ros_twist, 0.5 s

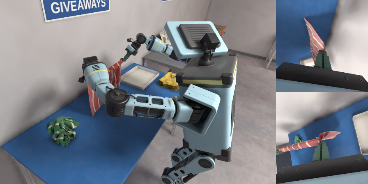R 678 -178 1123, 43 38 -82, 2 -91 -41, 2. L 678 203 1120, 44 -41 -80, 86 -8 51, 2. Base. Camera -23 922 1694, 37 -74 -56, -87 -50 8

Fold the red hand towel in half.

right_twist: {linear: {x: 0.006, y: 0.002, z: -0.002}, angular: {x: -0.01, y: -0.01, z: 0.00}}
right_gripper: {position: 0.000}
left_twist: {linear: {x: 0.006, y: 0.000, z: -0.002}, angular: {x: 0.00, y: -0.03, z: 0.00}}
left_gripper: {position: 0.000}
cmd_vel: {linear: {x: 0.000, y: 0.000}, angular: {z: 0.000}}
